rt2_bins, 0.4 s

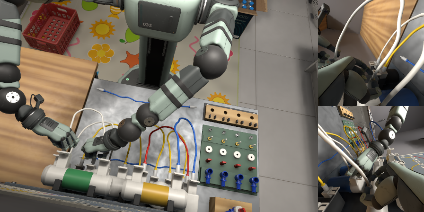R 630 -196 250, 46 23 -86, -1 97 26, 9, tips 15 24 91, 15 55 91, 6 37 61, -8 34 54. L 631 -125 164, 46 -7 -89, -1 100 -8, 8, tips 14 -25 90, 15 -54 92, 6 -37 57, -9 -36 50. Base. Camera 752 38 956, -41 3 -91, -16 98 10

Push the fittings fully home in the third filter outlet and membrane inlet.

0 126 128 128 129 128 126 225 128 128 128 128 128 128 128 128 128 128 128 128 125 129 128 128 126 126 230 128 128 128 128 128 128 128 128 130 129 129 132 128 128 128
